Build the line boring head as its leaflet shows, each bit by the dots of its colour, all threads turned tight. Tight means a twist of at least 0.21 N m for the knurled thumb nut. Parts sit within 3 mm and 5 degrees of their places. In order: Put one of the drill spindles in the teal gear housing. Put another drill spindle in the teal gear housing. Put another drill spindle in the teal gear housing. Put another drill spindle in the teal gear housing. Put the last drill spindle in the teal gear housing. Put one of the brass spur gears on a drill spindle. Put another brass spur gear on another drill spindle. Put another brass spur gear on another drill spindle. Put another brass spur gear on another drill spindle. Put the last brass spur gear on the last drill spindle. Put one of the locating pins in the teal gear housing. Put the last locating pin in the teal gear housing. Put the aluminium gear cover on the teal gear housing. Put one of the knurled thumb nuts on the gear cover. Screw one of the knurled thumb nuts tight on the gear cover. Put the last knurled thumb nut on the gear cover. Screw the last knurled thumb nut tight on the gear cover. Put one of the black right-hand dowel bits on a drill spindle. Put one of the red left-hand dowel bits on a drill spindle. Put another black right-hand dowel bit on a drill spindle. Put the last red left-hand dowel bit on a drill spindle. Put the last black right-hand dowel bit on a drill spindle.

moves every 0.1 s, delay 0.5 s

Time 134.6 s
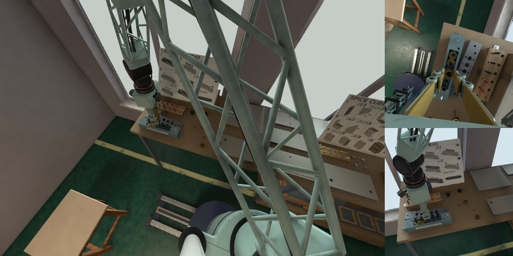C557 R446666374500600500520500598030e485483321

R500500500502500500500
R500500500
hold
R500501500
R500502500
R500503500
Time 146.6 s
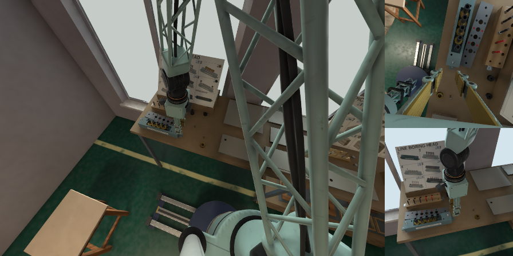C557 R486665358498600501524500597045e507470318

R514537493
R504536498
R500527499
R500513500
hold
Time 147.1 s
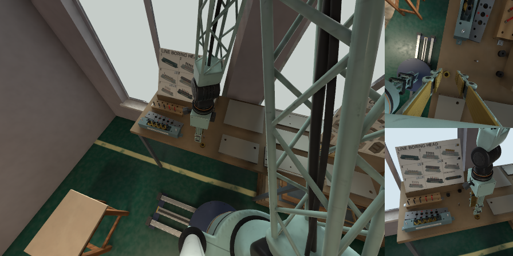C557 R512668346499600501526499597045e521468322

hold
hold
hold
hold
R500504500
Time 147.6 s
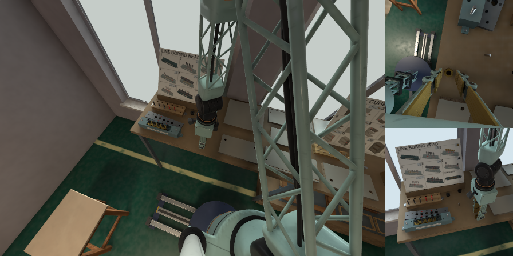C557 R516683344500600500526500596045e519481336

R500508500
R500509500
R501508499
hold
R500502500
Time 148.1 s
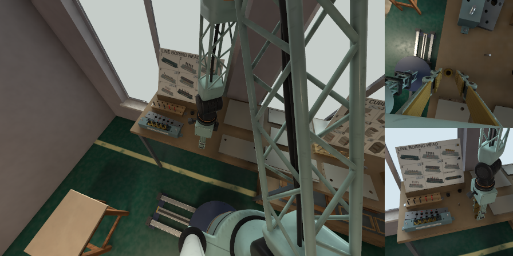C557 R516683345500600500526500596045e519481336

hold
R500500500500501500460
R500500500500501500460
R500499500500500500460
R500500500500500500463
